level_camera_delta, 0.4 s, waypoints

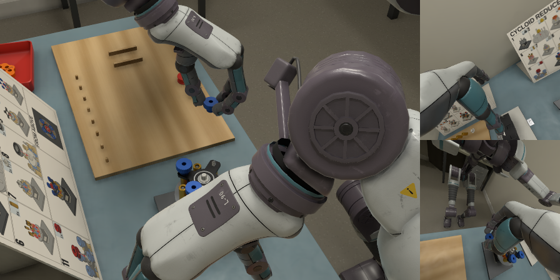R 5 576 657, 0 100 1, 96 0 -29, 14, tips 22 40 153, 34 74 155, 9 75 155. L -11 491 268, 0 100 0, 93 0 37, 119, tips 22 14 152, 30 -130 154, 6 -130 154. Camera 1538, 1 72 70, 100 -1 0

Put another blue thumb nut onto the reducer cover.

R515497388500487500486t501512497i499494498m500494497 L500501500500500500500
